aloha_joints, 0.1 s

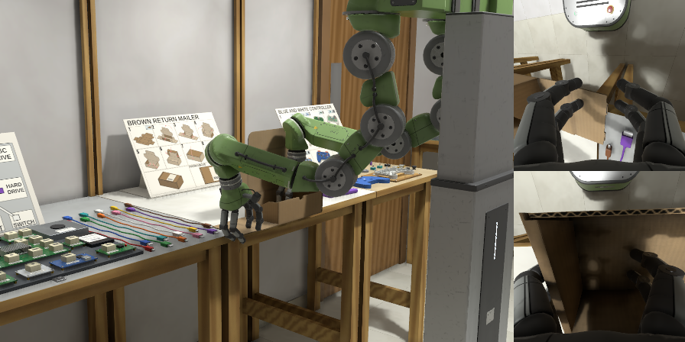R joints -21 -7 55 54 134 127 66, 484 -40 17, 0 -1 -100, 0 100 -1, 90, tips 18 -53 146, 18 53 146, -18 52 146, -18 -53 147. L joints 25 -13 41 78 139 148 11, 420 267 10, 0 -35 -94, 0 94 -35, 50, tips 19 33 146, 18 -33 147, -18 -33 146, -18 33 147. Torso joints 710. Base. Camera -755 1527 500, 66 -73 -18, -74 -67 0
[0.430, -0.234, 0.714, 1.358, 2.430, 2.592, 0.197, 0.39, 0.019, 0.033, 0.146, 0.018, -0.033, 0.147, -0.018, -0.033, 0.146, -0.018, 0.033, 0.147, -0.375, -0.126, 0.952, 0.950, 2.346, 2.218, 1.160, 0.71, 0.018, -0.053, 0.146, 0.018, 0.053, 0.146, -0.018, 0.052, 0.146, -0.018, -0.053, 0.147, 0.710, 0.000, 0.000, 0.000]

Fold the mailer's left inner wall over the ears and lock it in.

[0.427, -0.230, 0.695, 1.369, 2.446, 2.568, 0.217, 0.39, 0.018, 0.033, 0.146, 0.018, -0.032, 0.146, -0.018, -0.033, 0.146, -0.018, 0.033, 0.146, -0.386, -0.114, 0.937, 0.934, 2.329, 2.209, 1.177, 0.72, 0.018, -0.053, 0.146, 0.018, 0.054, 0.147, -0.018, 0.054, 0.147, -0.018, -0.053, 0.147, 0.709, 0.000, 0.000, 0.000]
